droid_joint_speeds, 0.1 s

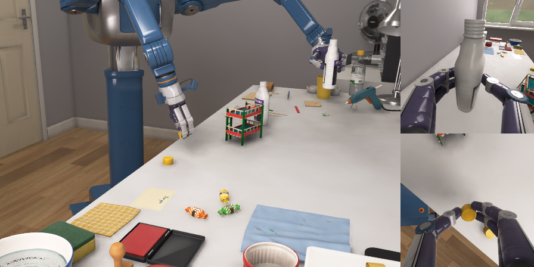R joints 108 -15 62 32 -42 -9, 654 -22 71, 6 30 -95, 100 -1 6, 18, tips 0 -18 145, 12 15 145, -12 20 146. L joints 133 64 77 58 -43 -44, 652 507 235, 85 -42 -30, -45 -89 -2, 37, tips 0 32 145, 12 -21 147, -12 -23 146. Torso joints 721. Camera 1765 -480 444, -87 40 -30, 41 91 2

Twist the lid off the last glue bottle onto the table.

[-0.28, 0.05, -0.17, 0.07, 0.13, 0.16, 0.97, 0.000, 0.000, 0.000, 0.000, 0.000, 0.000, 0.000, 0.000, 0.000, -0.73, 0.14, -0.45, 0.54, -0.53, -0.32, 0.83, 0.000, 0.000, 0.000, 0.000, 0.000, 0.000, 0.000, 0.000, 0.000, 0.001]
